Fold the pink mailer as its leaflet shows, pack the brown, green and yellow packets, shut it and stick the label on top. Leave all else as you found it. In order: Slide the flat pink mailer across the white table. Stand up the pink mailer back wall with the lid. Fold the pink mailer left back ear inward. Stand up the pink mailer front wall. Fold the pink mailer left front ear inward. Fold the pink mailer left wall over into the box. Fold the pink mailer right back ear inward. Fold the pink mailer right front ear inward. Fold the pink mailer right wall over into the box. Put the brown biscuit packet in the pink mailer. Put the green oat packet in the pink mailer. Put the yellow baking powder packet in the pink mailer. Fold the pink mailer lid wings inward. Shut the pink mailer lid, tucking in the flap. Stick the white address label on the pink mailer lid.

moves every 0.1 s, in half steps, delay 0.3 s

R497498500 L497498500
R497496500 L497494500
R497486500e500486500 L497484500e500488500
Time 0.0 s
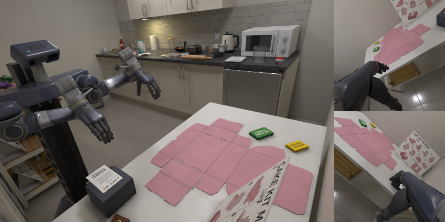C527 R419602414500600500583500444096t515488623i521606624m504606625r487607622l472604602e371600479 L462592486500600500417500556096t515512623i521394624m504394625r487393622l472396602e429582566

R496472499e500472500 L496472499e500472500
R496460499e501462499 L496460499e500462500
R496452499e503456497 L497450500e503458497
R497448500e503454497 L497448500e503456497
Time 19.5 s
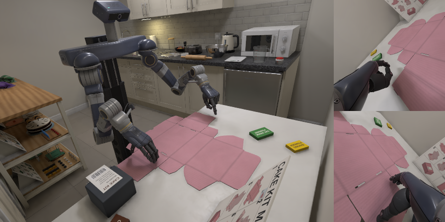C527 R460627409494600504594507466096t515488623i521606624m504606625r487607622l472604602e401627454 L547622486505599487458514589000t533422595i529391621m505459564r490462558l478463554e508617575

R502502530499464496500 L518486498484518496500
R502502530499466496500 L521484498484518496500
R503502528501466496500 L520486497486518495500
R502504527501464496500 L518486498484518493500
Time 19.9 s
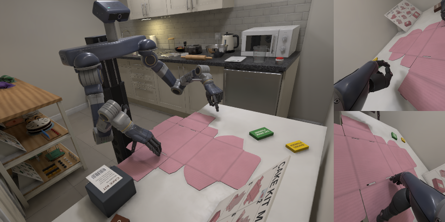C527 R462628415497600502600503494096t515488623i521606624m504606625r487607622l472604602e401627455 L552619484505596474471526592000t533422595i529391621m505459564r490462558l478463554e508617577

R500508523499466496500 L518486498484518496500
R499518516500480497500 L520486497484518496500
R500528508 L517488497487516496500
R499520504500500500500 L508492500491510497500
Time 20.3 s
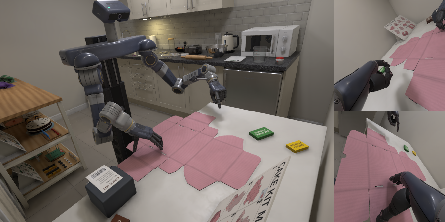C527 R463629422500600501598500521096t515488623i521606624m504606625r487607622l472604602e400627455 L556616483504593462486538591000t533422595i529391621m505459564r490462558l478463554e509616577

L501496501
hold
L499500499
hold
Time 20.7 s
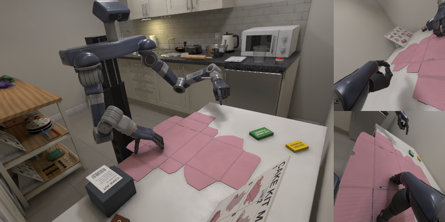C527 R463632424502600500595498530096t515488623i521606624m504606625r487607622l472604602e400628458 L560613482502589454497547588000t533422595i529391621m505459564r490462558l478463554e511614576

hold
R497506503491500492500 L504498496493508502500
R494504506481500479500t501500500 L511496491486518503500
R492504506477500475500m500500501 L514494488486520503500
R490504504477502472500t502502501 L513494487486520503500
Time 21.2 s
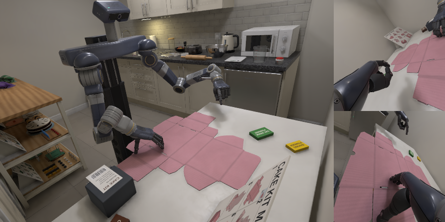C527 R463632424506600498595495530096t515487623i521606624m504606625r487607622l472604602e399629460 L561613482500587451499549587000t533422595i529391621m505459564r490462558l478463554e512614576

R490504504478502471500t502503501 L513494487483520503500
R490504504478500471500m500500499 L513496487483520503500
R490506504478500471500t502504501 L513496487486520503500
R492506503478500471500 L513496487486520503500
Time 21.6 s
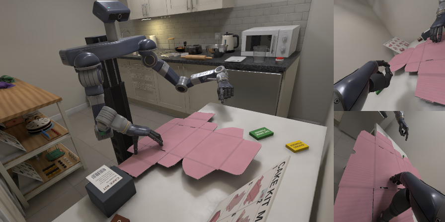C527 R462632425522596482594484532096t514486622i521606624m504606626r487607622l472604602e396632471 L563612479491582443510557581000t533422595i529391621m505459564r490462558l478463554e515611572

R492506503478500471500t504504502 L514496488484520502500
R492506503478500471500 L515496487484518502500
R492508503477500472500 L514496486485518504500
R494508503478500473500 L511496486487518504500
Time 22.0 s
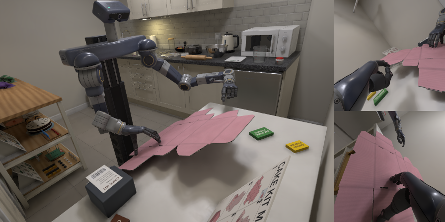C527 R461631425541585466589471536096t514487622i521606624m504606625r487607622l472604602e393633488 L566611476479574436520567571000t533422595i529391621m505459564r490462558l478463554e521606566

R497508500487500482500m500500501 L506496491493512502500
L500498497497504500500
Rt503505501m500500501
hold
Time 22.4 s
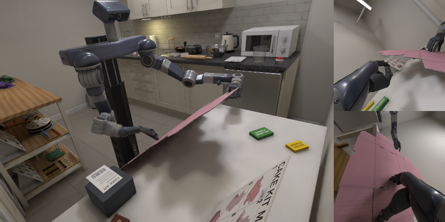C527 R460631426556569453582461541096t515487623i521606624m504606625r487607622l472604602e393630504 L569610473468566432528575560000t533422595i529391621m505459564r490462558l478463554e527597556

hold
Rt504505502m500499500
L500502497
Rt504506502
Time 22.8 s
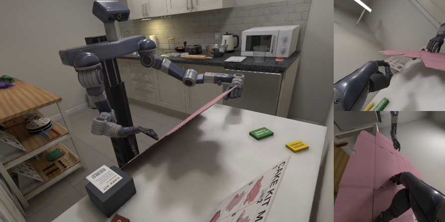C527 R460631426556568452582461542096t515487622i521606624m504607626r487607622l472604602e393629505 L569610473468566432528575559000t533422595i529391621m505459564r490462558l478463554e528595554

L499500499
hold
hold
L487500465
Rt504507502 L475500428
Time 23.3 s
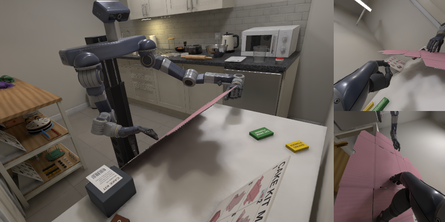C527 R460631426556568452582461542096t515487622i521606624m504607625r487607622l472604602e393629505 L569610473468566432528575559000t533422595i529391621m505459564r490462558l478463554e528595554

Rm500499500 L466500417e492500468
L462500424
L459502433
Rt503507502m499498500 L457502438
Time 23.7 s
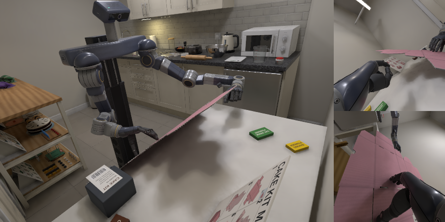C527 R460631426556568452582461542096t515487622i521606624m504607625r487607622l472604602e393630505 L566610463468566432528575559000t533422595i529391621m505459564r490462558l478463554e527595550

Rt503508502 L455502440
L455504440
Rt504509502m500498500 L455504440
R503504497504500499500 L458500446
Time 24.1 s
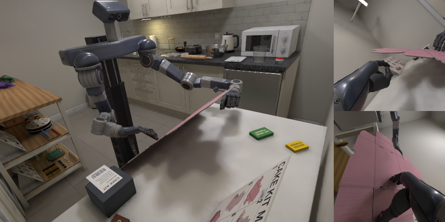C527 R460631426556568452582461542096t515487623i521606624m504607625r487607622l472604602e393630505 L557611448468566432528575560000t533422595i529391621m505459564r490462558l478463554e525597544

R506504494513500510500m500497501 L468492469501504499500
R510504493520498519500t503507502 L479486496504510499500
R511504494524498524500t503505501 L483482509506512500500e513484504
R511504494526498525500t502503500 L482482510506512500500
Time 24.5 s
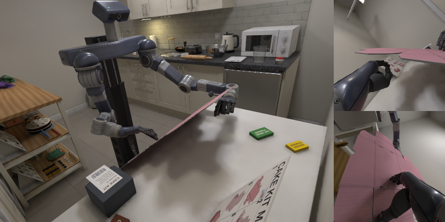C527 R460631426555570453583462540096t515488623i521606624m504607625r487607622l472604602e393630505 L547611436467566432528575560000t533422595i529391621m505459564r490462558l478463554e521600538

R511506491526500528500 L483484509507510498500
R511510491526502528500 L482488507510510498500
R508512491525502529500t502502500 L479488507510510498500
R508512491525502532500t501501500m499499502 L479488507511510497500
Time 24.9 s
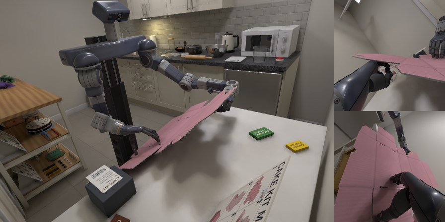C527 R461631425541585467589471536096t517490623i521606624m504606625r487607622l472604602e393633491 L543608437462569438534572560000t533422595i528391621m505459564r490462558l478463554e523597538

R508514491525502532500t501501500 L480490506511510497500i501499500
R510516493525502532500t500501500m500499502e512484425 L482490505510510498500
R507518493523502534500 L480488506510512498500i501498500
R506520494519502532500m499500501 L477490506511510497500i501499500
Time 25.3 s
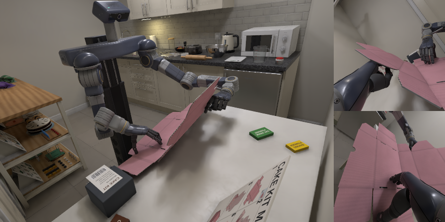C527 R462631424523596484593483532096t517491622i521606624m504605625r487607622l472604602e395632473 L539606439459575447539566563000t533422595i528391621m505459564r490462558l478463554e524595538

R503516500500504517500m499500501 L466498506520510497500
R499514504482502502500t500501500m498500501 L456506508528510497500
R494516506473502496500t499498501 L451510508533510498500
R496516504473502496500 L452514506533510501500
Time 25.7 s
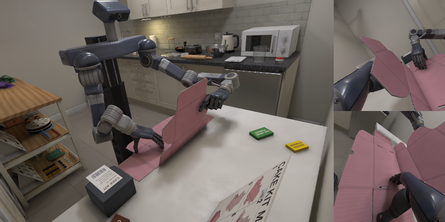C527 R463632424503600497595498531096t517491622i521606624m505605625r487607622l472604602e399629458 L534604441456579458545560566000t533422595i529389622m505459564r490462558l478463554e525592537

R496516501474502495500t499498500 L452522504528508500500t500501499
R494514500473502493500t500499499m498502501 L450534499524504498500
R496514499474502495500m499502500 L452552498517502500500
R496512499477502495500t501501500 L456564496510498501500e487528507
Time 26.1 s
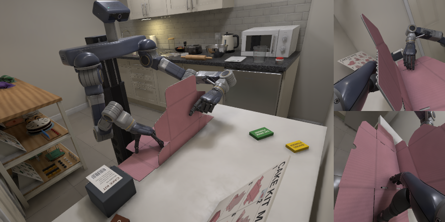C527 R463632425509597478595499531096t515490623i521606624m504605626r487607622l472604602e397631466 L524607444454587481551543575000t532421595i529389622m505459564r490462558l478463554e526590535

R496512499483502495500m501500499 L465562502504498501500t501501501
R497512497487502496500t502503501i500498501 L475554509t501501502
Rt503504501i500497501 L485534507
Rm501500500
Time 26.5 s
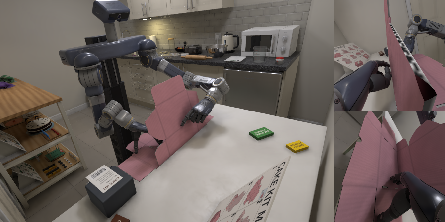C527 R463632425514591461595499530096t514489622i521608623m503607626r487607622l472604602e394633477 L514619444454588492551534579000t532422593i529389622m505459564r490462558l478463554e523593535

Rt503503501 L497502500t500501502
Rt504502501i501495502 Lt500501502
Lt500501502
Ri501495502
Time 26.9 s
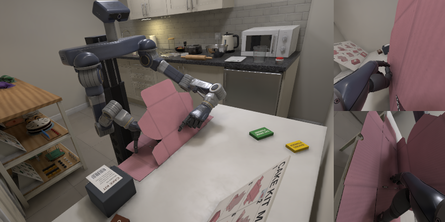C527 R463632425515589457595499530096t514490623i521608623m504607626r487607622l472604602e393633482 L512625445454588492551534579000t533422594i529389622m505459564r490462558l478463554e521598537

Ri501495502
Ri501495502
hold
Rt504503501i501494502
Rt504503500
hold
R497512494503502503500t505503500 L506492497
R499512496507502504500t506503501i500493503 L525470488496500499500
R500512494511502505500t505503502i500492503 L542450485493500499500
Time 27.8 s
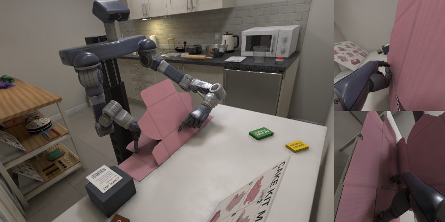C527 R463632425515589457595498531096t515489623i521607624m504607626r487607622l472604602e393633482 L512625445454588492551534579000t533422595i529389622m505459564r490462558l478463554e521598537

R498510493514502505500 L549444492489500497500
R498510493516502507500t505504501 L551450499483500497500t500501500
R497512494516502507500t505503500i501493502 L548464499479494499500
R497512494514502505500 L542476496476490499500
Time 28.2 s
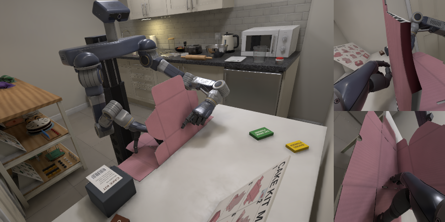C527 R463632425514591461595499531096t515488622i521607624m504607626r487607622l472604602e394633478 L517619443454588489552536578000t533422595i529390622m505459564r490462558l478463554e523594534

R497512494514502505500 L542486496473486502500
R497512494516502507500t505503501 L541490495472484503500t500499499
R499512496516502507500i500492503 L540492494470486502500
R497512497514502505500 L541494489472484500500
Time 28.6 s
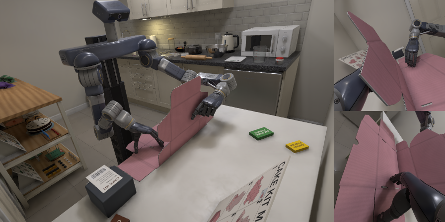C527 R463632425510595471595499531096t515489622i521607624m504607626r487607622l472604602e395632471 L528610442456586474549547573000t533423595i529390622m505459564r490462558l478463554e525591535

R497512497513502507500 L545502485475482500500e496510504
R497512497514502508500 L548512479476480502500e494504497
R497512497516502507500 L551518474477476503500
R494506494516504507500t501507503i500493502m500494501r500495500l500497502 L542520477482478502500
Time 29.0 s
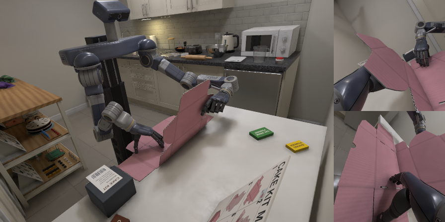C527 R463632424507598481595499531096t515488622i521605625m504607625r487607622l472604602e397631466 L538608439459577451540564566000t533422595i529390622m505459564r490462558l478463554e524595537

R488490486514512505500t499506502i500495500m500494500 L521512487
R480480475511520503500r500495500l500497502
R474486466507526498500i500500499m500495500r500497500l500497502 L496496501
R473496462504530499500t499508501i500499500m500498500
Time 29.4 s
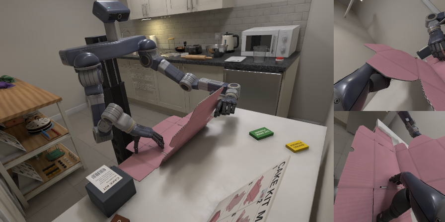C527 R463632424504600491595499530096t516490623i521602626m504608625r488605622l472604603e398629461 L549611434467566433528575560000t533422594i529390622m505459564r490462558l478463554e522596535

R471500461503534500500t499500500i500501500m500498500
R472502459503534500500t500498500r500499500
R472502459503532500500t500496499
R471504461503532500500
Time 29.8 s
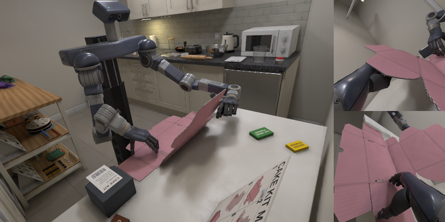C527 R458630417503600497599497512087t515497625i521598625m504599625r488600622l472599605e398629459 L550612433468566432528575560000t533422594i529390622m505459564r490462558l478463554e522596535

R471506464500530500500
R478512473500524500500
R488520486500514500500
R496524496500504500500
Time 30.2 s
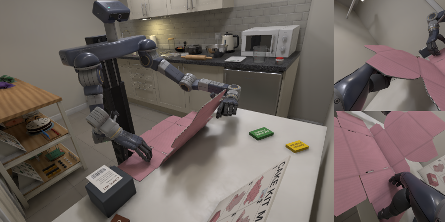C527 R452631407503600499599497486089t515495625i521598625m504599625r488599622l472598606e397629459 L550612433468566432528575560000t533422594i529390622m505459564r490462558l478463554e522596535

hold
R496522499
Rm499499501
R496522499
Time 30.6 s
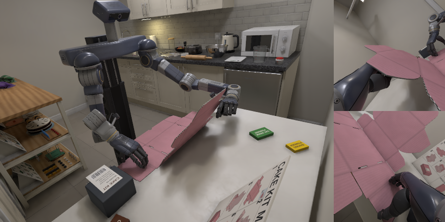C527 R450632404503600499597497474089t515494624i521598625m505599624r488599622l472598606e396630461 L550612434468566432528575560000t533422594i529390622m505459564r490462558l478463554e522596535

Rt499501501
Rm498499502
Rt499502501 L499498496
Rt499502500m498500502
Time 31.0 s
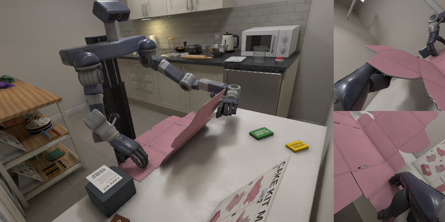C527 R450632404503600498597497474089t516494624i521598625m505599624r488599622l472598606e397630461 L550612434468566432528575560000t533422594i529390622m505459564r490462558l478463554e522596535

hold
L497498497
Rm498500501
L496498499
